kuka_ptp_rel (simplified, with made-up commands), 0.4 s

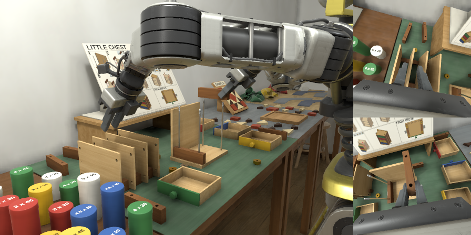R joints 64 29 -65 136 35 -114 -100, 410 -88 221, 68 0 -73, 1 -100 0, 17. L joints 103 65 -112 106 66 -54 -128, 541 316 174, 57 0 -82, 1 -100 1, 26. Torso joints 437. Base. Camera -81 825 383, 59 -77 -23, -79 -61 0

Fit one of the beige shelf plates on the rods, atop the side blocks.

R: PTP_REL {A1 1.22, A2 0.96, A3 -1.95, A4 0.14, A5 0.67, A6 1.66, A7 1.19}
R: GRIP(0.0)
L: PTP_REL {A1 -0.17, A2 -0.91, A3 -2.76, A4 -0.51, A5 -1.59, A6 2.04, A7 1.68}
